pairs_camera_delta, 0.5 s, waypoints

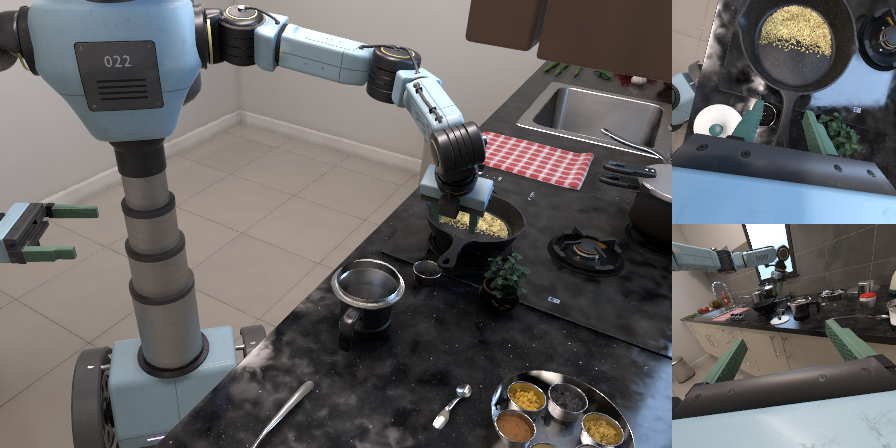R -425 12 913, 100 -1 7, 7 55 -84, 110. L 220 -5 1013, 17 53 83, 88 29 -37, 55. Camera 1539, 4 -84 -54

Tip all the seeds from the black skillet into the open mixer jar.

R: position x=+0 y=+0 z=+0 | L: position x=+5 y=-1 z=+1 rotation rx=+0.9 ry=-1.3 rz=-1.7
